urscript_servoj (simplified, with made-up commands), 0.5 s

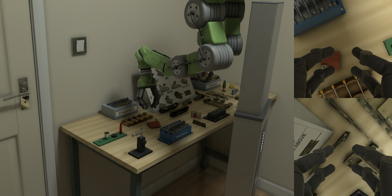R joints 60 -18 63 61 131 134 -137, 282 -542 136, 1 0 -100, -89 -46 0, 29, tips 18 -22 146, 18 23 147, -18 22 147, -18 -22 147. L joints -28 -26 81 40 57 -148 -44, 365 60 124, -24 20 -95, 66 75 -2, 27, tips 18 22 147, 18 -22 146, -18 -22 147, -18 22 147. Torso joints 805. Base. Camera -281 1338 658, 43 -84 -33, -88 -47 3
right: servoj([1.0416, -0.3133, 1.1057, 1.0582, 2.2787, 2.3379, -2.3889])
right: rq_move(196)
right: set_thumb([0.018, -0.022, 0.146])
right: set_index([0.018, 0.023, 0.147])
right: set_middle([-0.018, 0.022, 0.147])
right: set_ring([-0.018, -0.022, 0.147])
left: servoj([-0.4927, -0.4522, 1.4092, 0.6998, 0.9929, -2.5867, -0.7631])
left: rq_move(200)
left: set_thumb([0.018, 0.022, 0.147])
left: set_index([0.018, -0.022, 0.146])
left: set_middle([-0.018, -0.022, 0.147])
left: set_ring([-0.018, 0.022, 0.147])
set_torso([0.805])
set_base([0.000, 0.000, 0.0000])

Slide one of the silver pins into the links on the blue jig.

right: servoj([1.0454, -0.3167, 1.1085, 1.0591, 2.2785, 2.3392, -2.3933])
right: set_thumb([0.018, -0.023, 0.146])
right: set_middle([-0.018, 0.023, 0.147])
left: servoj([-0.2961, 0.0537, 1.0588, 0.3558, 0.9563, -2.4445, -0.6026])
left: rq_move(198)
left: set_thumb([0.018, 0.023, 0.147])
